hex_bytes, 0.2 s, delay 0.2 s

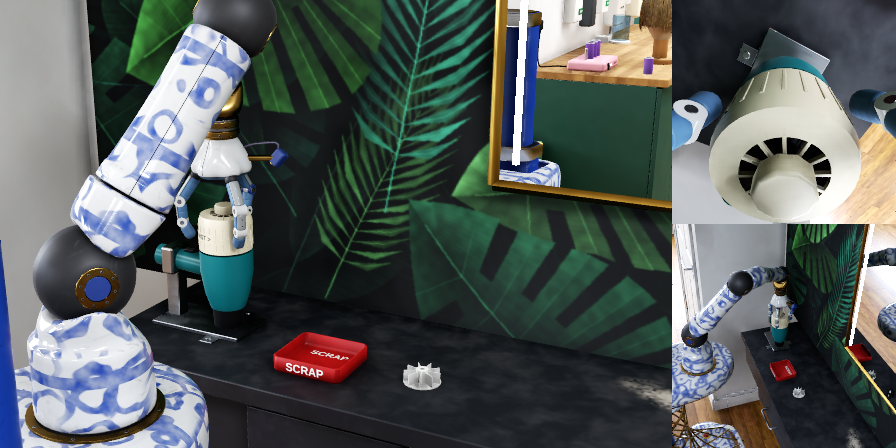R -175 465 1466, 1 100 0, -52 1 -85, 91, tips 0 -53 146, 48 28 147, -45 27 146. Base. Camera 1481, 0 30 95, 100 0 0

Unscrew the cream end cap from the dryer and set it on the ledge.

7FD80480081780AC425E7800800800800800800800800800800800800
